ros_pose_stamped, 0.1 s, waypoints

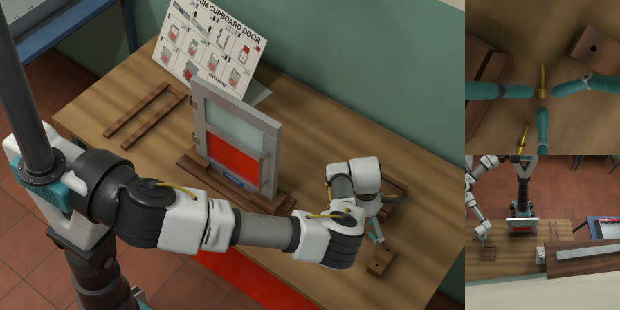R 578 -496 4, 7 -16 -99, -99 8 -9, 27, tips 0 -19 168, 17 10 167, -17 10 167. Base. Camera -401 -690 1569, 51 34 -79, 55 -83 0
pose: {position: {x: 0.5782, y: -0.4959, z: 0.0039}, orientation: {x: 0.673, y: -0.734, z: 0.083, w: 0.026}}
gripper: {position: 0.0266}
thumb: {thumb_x: 0.0000, thumb_y: -0.0194, thumb_z: 0.1676}
index: {index_x: 0.0169, index_y: 0.0102, index_z: 0.1673}
middle: {middle_x: -0.0172, middle_y: 0.0101, middle_z: 0.1674}
base: {forward: 0.0000, left: 0.0000, turn_left: 0.000}

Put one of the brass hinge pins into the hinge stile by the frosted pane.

pose: {position: {x: 0.5779, y: -0.4956, z: -0.0197}, orientation: {x: 0.674, y: -0.734, z: 0.085, w: 0.024}}
thumb: {thumb_x: 0.0000, thumb_y: -0.0196, thumb_z: 0.1677}
index: {index_x: 0.0165, index_y: 0.0095, index_z: 0.1672}
middle: {middle_x: -0.0180, middle_y: 0.0102, middle_z: 0.1673}
base: {forward: 0.0000, left: -0.0003, turn_left: 0.001}
